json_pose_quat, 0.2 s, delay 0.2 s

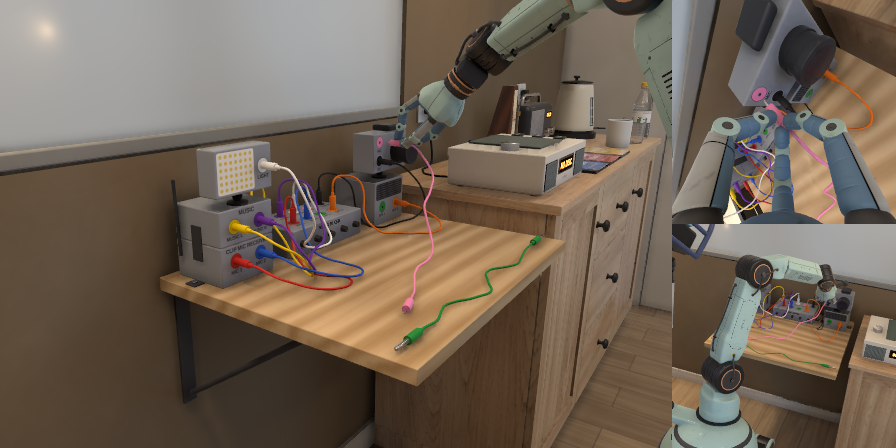R 596 -239 194, 69 1 -72, -72 0 -69, 8, tips 0 -18 147, 8 2 143, -9 2 142. Base. Camera 17 776 348, 58 -77 -28, -80 -60 0
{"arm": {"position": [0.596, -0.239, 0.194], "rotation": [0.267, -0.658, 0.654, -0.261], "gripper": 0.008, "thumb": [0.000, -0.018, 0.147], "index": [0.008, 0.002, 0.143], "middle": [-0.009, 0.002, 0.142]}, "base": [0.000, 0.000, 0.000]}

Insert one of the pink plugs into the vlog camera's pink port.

{"arm": {"position": [0.602, -0.241, 0.194], "rotation": [0.261, -0.663, 0.646, -0.274], "gripper": 0.001, "index": [0.000, 0.001, 0.139], "middle": [0.001, 0.001, 0.137]}}
